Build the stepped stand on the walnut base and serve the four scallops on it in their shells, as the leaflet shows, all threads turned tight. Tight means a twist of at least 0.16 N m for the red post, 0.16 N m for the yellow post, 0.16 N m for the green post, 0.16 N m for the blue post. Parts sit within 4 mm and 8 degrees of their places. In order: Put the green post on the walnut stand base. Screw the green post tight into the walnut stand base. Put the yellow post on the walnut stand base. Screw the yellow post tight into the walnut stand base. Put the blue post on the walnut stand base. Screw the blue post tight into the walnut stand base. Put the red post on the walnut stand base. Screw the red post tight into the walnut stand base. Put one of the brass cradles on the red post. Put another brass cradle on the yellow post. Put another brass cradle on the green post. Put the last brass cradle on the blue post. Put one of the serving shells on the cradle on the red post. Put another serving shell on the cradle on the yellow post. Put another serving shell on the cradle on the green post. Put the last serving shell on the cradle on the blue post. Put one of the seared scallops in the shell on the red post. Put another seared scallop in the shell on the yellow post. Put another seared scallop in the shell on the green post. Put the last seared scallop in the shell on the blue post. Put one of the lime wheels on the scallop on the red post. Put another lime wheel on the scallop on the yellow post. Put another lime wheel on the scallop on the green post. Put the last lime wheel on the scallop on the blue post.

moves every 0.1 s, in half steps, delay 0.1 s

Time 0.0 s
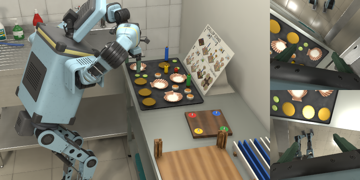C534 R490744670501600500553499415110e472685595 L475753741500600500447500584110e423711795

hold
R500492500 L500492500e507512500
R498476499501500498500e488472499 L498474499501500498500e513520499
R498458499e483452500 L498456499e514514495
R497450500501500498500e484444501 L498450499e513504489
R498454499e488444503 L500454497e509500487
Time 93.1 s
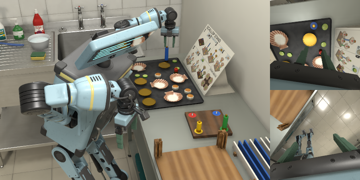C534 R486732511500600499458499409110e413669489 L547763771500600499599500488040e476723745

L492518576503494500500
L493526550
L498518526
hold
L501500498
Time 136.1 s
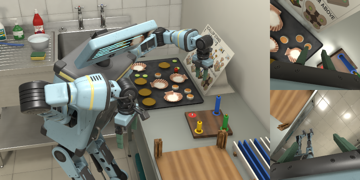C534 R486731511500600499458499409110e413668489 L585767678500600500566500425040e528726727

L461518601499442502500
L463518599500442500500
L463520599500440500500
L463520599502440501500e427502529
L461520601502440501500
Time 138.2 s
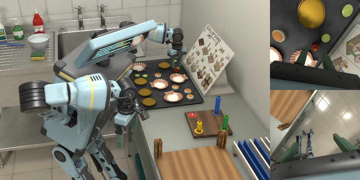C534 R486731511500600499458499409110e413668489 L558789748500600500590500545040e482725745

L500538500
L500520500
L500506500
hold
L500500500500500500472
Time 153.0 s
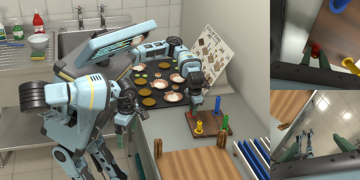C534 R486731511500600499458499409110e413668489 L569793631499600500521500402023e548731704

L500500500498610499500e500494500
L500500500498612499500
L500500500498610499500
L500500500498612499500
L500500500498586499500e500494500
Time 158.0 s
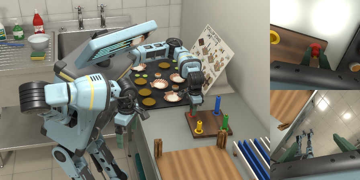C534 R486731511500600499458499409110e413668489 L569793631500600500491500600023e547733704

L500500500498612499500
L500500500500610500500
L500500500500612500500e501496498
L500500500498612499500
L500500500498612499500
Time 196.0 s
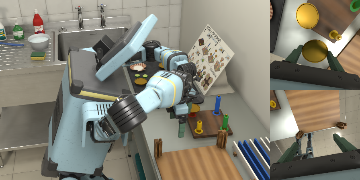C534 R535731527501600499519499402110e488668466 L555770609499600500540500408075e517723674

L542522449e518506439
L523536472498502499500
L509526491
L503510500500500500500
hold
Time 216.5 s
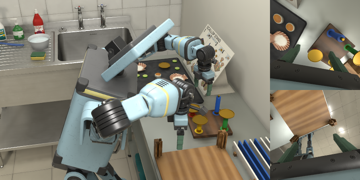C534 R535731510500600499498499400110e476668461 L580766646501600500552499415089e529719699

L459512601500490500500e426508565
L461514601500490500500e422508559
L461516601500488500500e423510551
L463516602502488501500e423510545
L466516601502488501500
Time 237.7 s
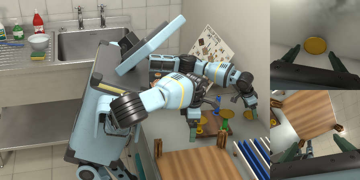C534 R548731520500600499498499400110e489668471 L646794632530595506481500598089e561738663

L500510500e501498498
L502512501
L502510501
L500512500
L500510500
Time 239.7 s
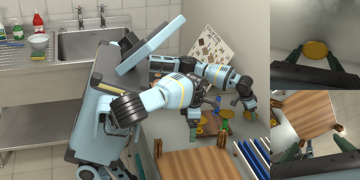C534 R548732520500600499498499400110e489668471 L646798631530595506481500598075e561739663

L486402499
L488394499e499442514
L487396498e499442512
L464406501e492454534
L436430506e486470559
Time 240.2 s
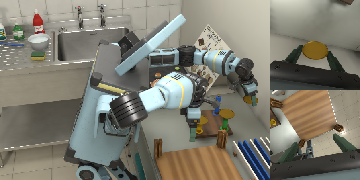C534 R548731520500600499498499400110e489668471 L642771631531595506481500598075e561725669

L415454512e478482578
L399486513e473500582
L395498512e469506579
L399506513e470508568
L416508510e474506553
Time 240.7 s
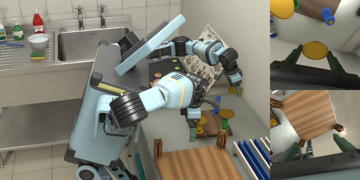C534 R548732520500600499498499400110e489668471 L620760634531595506481500598075e555722688

L436504506
L465506504
hold
L500502500
hold
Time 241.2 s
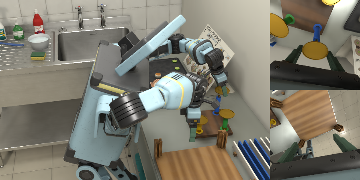C534 R548731520500600499498499400110e489668471 L606761635531595506481500598075e551723697

hold
L496500499499502502500
L491500499
L491500499500500500500
L491502499
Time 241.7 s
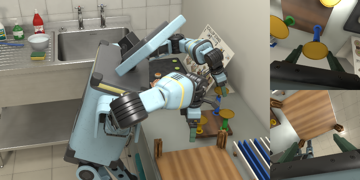C534 R548731520500600499498499400110e489668471 L605762635530595506482500598075e550723697

L490502497
L491502499
L494504498
L494508498
L497510498
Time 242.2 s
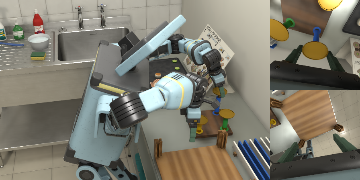C534 R548731520500600499498499400110e489668471 L602762635530595506482500598075e550723698

L500510500
L500510500
L500510500
L500510500
L500510500
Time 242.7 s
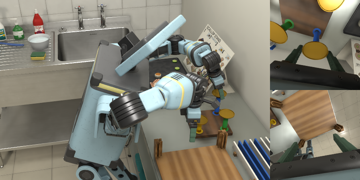C534 R548731520500600499498499400110e489668471 L602765635530595506482500598075e550725698

L500510500
L500510500
hold
hold
L500500500
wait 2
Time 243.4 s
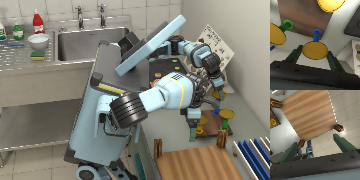C534 R548732520500600499498499400110e489668471 L602767635530595506482500598075e550726698

hold
L500500500500500500511
hold
hold
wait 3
L498484499498500506500
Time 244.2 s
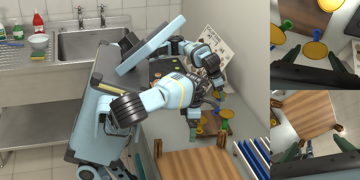C534 R548731520500600499498499400110e489668471 L602767635530595506482500598086e550726698

L495466504497500510524
L486458527498502513500
L474462553499508514500
L465476578501516516500
L459488594502526514500
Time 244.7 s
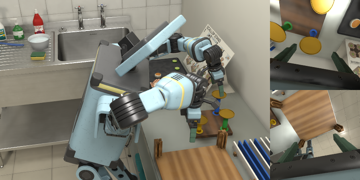C534 R548731520500600499498499400110e489668471 L599759640521598504484500599110e548723701

L456500597504538515500
L453504595504546515500e437500563
L450508592504550515500
L444510590502552514500
L439518587501552513500
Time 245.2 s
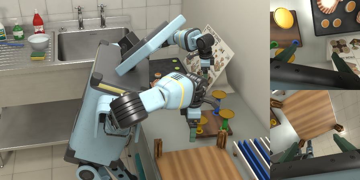C534 R548731520500600499498499400110e489668471 L587759666509600501521497598110e531724719

L435520582501552513500
L432526577501552508500
L429532570500552503500
L424536563500552500500
L420540558500552500500
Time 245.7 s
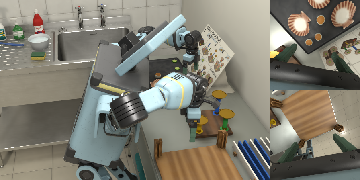C534 R548731520500600499498499400110e489668471 L569765687500600500565500576110e509727732

L419544550500550500500
L417548543500550500500
L418550541500548500500
L416552540500544500500e395494498
L420554538500534500500
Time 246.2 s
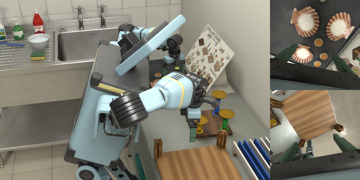C534 R548731520500600499498499400110e489668471 L546777701500600500592500538110e479725738

L428554534500524500500
L447552526502512501500
L467546515
L485526507500502500500
hold
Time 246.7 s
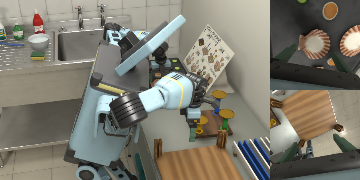C534 R548731520500600499498499400110e489668471 L529791709500600500598500520110e459722735

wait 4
L502500501
hold
L502500501
hold
hold
hold
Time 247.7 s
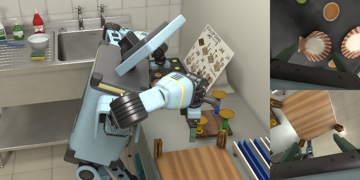C534 R548731520500600499498499400110e489668471 L529792709500600500598500519110e459722735

L500504500
L499510502500498500500
L498512503
L499512502
L500510500
L500510500
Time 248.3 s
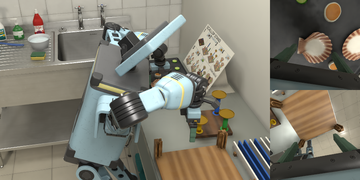C534 R548731520500600499498499400110e489668471 L529795709500600500598500520110e459722735

L500512500
L500512500
L500510500
hold
hold
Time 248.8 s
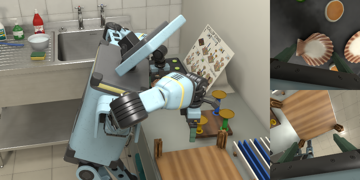C534 R548731520500600499498499400110e489668471 L529797710500600500598500520110e460722735

L500500500500500500494
hold
L500500500500500500494
hold
hold
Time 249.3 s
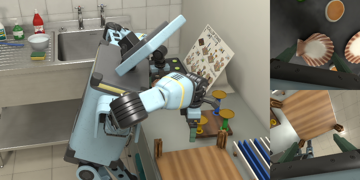C534 R548731520500600499498499400110e489668471 L529798710500600500598500520105e460722735

hold
L504478498
L511454495500496500500e497508500
L531440488500482500500
L555436478500464500500
L574448473500442500500
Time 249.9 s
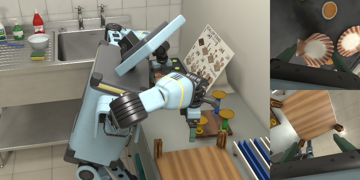C534 R548731520500600499498499400110e489668471 L534788708500600500596500529105e461723736

L584462467500424500500
L579472453499416502500
L571478440499414502500
L559484429500416500500
L547488423500418500500
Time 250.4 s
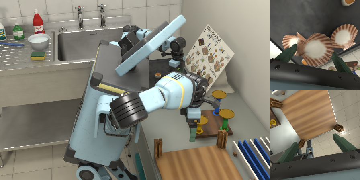C534 R548731520500600499498499400110e489668471 L554779695500600500552500585105e487727737

L537492418500416500500e586506481
L531496416499418502500e586502474
L525498412499418502500
L519498410500416500500
L517498409500416500500
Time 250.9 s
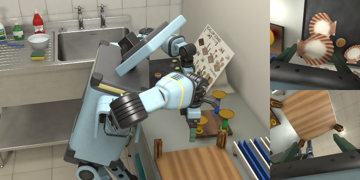C534 R548731520500600499498499400110e489668471 L563777672500600500477500597105e512729731

L517500406500416500500
L517500401500428500500
L519500403500444500500e577500442
L516502417498466499500e563496444
L512504437498484499500
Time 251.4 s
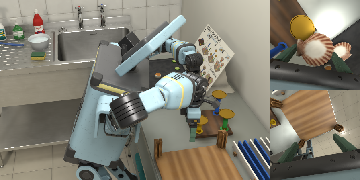C534 R548731520500600499498499400110e489668471 L568777646500600501424499564105e534731717

L505504462
hold
L500500497
hold
hold
L499500487
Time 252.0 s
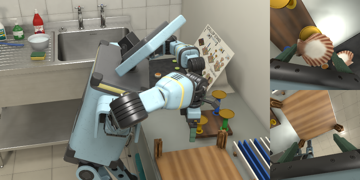C534 R548731520500600499498499400110e489668471 L569778639500600500421500562105e541731710

L498500469
L499504460
L499512460
L500516473
L500518490
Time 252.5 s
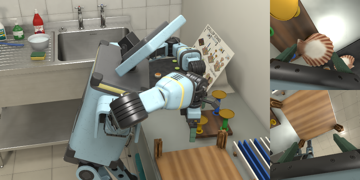C534 R548731520500600499498499400110e489668471 L569779632500600500421500562105e546732704

L500514500
L499508502500500500510
hold
hold
hold
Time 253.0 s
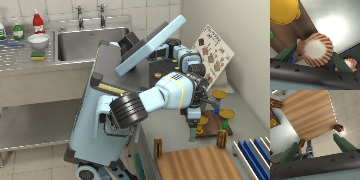C534 R548731520500600499498499400110e489668471 L569782631500600500421500562110e546733703

L500480500
L498460506
L483458530500504500500
L469466559500510500500
L459480579500520500500e438484568
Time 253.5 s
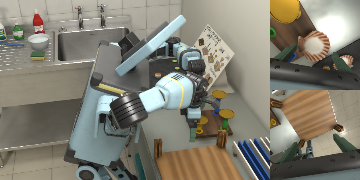C534 R548732520500600499498499400110e489668471 L568776633500600500422500563110e545730706

L455492589499528502500
L453504592499532502500
L451510591502534501500
L452520589502534501500
L458530585500532500500
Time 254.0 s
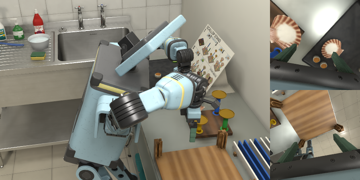C534 R548732520500600499498499400110e489668471 L555774657500600500440500580110e523729725

L461550578500530500500
L468564564500526500500
L479566539500516500500
L491556519
L498532506
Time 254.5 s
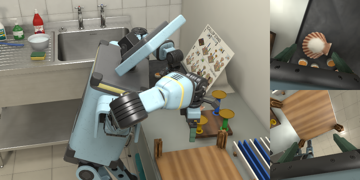C534 R548731520500600499498499400110e489668471 L546786674500600500461500592110e499730735

L500510500
hold
hold
L500500500
L502504501
L505508504
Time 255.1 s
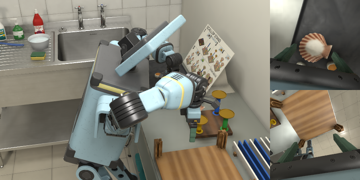C534 R548731520500600499498499400110e489668471 L546792676500600500462500593110e498731735

L506510502
L504512501500498500500
L502512501
L502510501
L500510500
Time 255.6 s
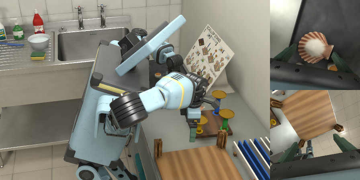C534 R548731520500600499498499400110e489668471 L547794676500600500461500592110e498732735

L500512500
L500512500
L500510500
hold
hold
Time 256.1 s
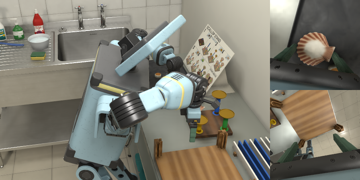C534 R548731520500600499498499400110e489668471 L547798676500600500461500592110e499732735

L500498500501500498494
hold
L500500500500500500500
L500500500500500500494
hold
